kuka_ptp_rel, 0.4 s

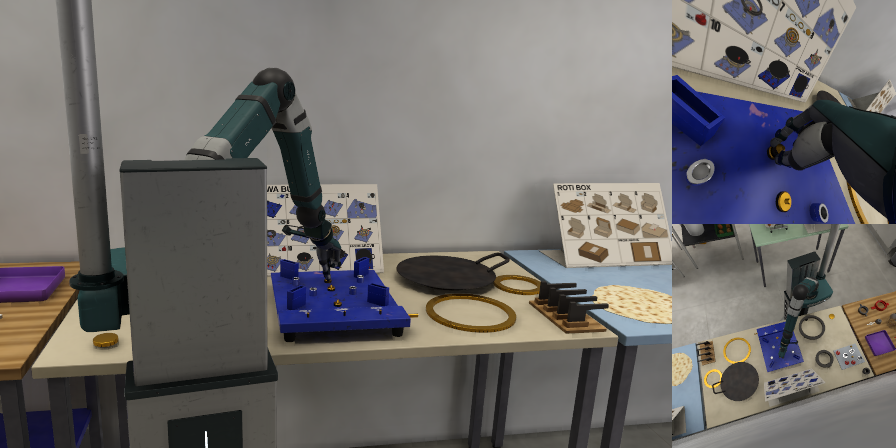R joints 50 44 116 -17 0, 414 -397 882, 0 0 -100, 64 -77 0, 0, tips 6 38 124, 25 53 125, 6 45 71. Torso joints 708. Base. Camera -1115 62 1464, 92 -29 -26, -29 -96 3

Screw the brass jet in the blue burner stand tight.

SET_thumb({thumb_x 2.2, thumb_y 2.3, thumb_z -2.6})
SET_index({index_x -1.1, index_y 0.1, index_z -0.5})
